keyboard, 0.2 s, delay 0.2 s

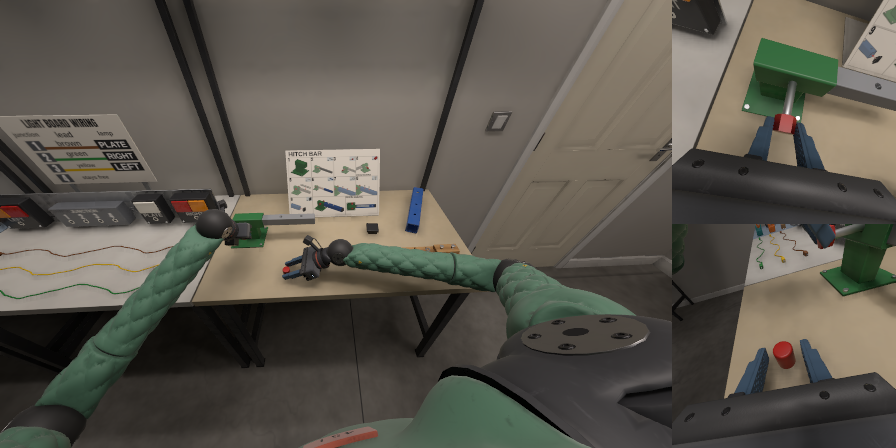R -170 651 488, -89 45 0, 0 0 100, 45. L -338 576 584, -3 80 60, 100 -1 7, 29. Camera 677, 0 66 75, 100 0 0

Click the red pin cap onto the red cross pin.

L> a1 r1 w14 x10
